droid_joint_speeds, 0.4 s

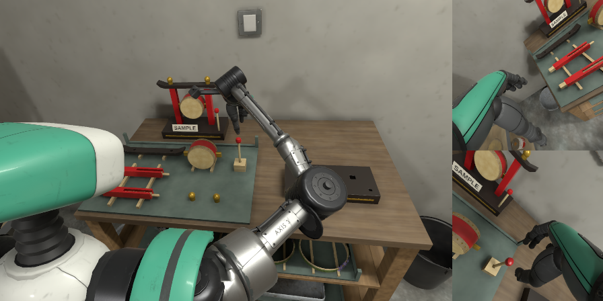R joints 103 46 -60 93 60 -88 35, 652 -216 971, 4 -8 -100, 100 5 3, 46, tips 15 16 124, 24 77 125, 6 77 125, -10 40 66, -22 39 59. L joints 96 98 -32 136 101 -93 42, 379 302 1032, 0 0 -100, -100 0 0, 96, tips 15 12 123, 21 -106 124, 4 -106 125, -12 -107 122, -28 -104 102. Torso joints 121. Base. Camera -79 -332 1436, 78 17 -61, 15 -98 -9

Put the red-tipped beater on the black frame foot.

[-0.04, 0.00, 0.05, -0.01, 0.08, -0.03, 0.14, 0.52, 0.000, 0.000, 0.000, 0.000, 0.000, 0.000, 0.000, 0.000, 0.000, 0.000, 0.000, 0.000, 0.000, 0.000, 0.000, 0.00, 0.00, 0.00, 0.00, 0.00, 0.00, 0.00, 0.00, 0.000, 0.000, 0.000, 0.000, 0.000, 0.000, 0.000, 0.000, 0.000, 0.000, 0.000, 0.000, 0.000, 0.000, 0.000, 0.000, 0.000, 0.000, 0.000]
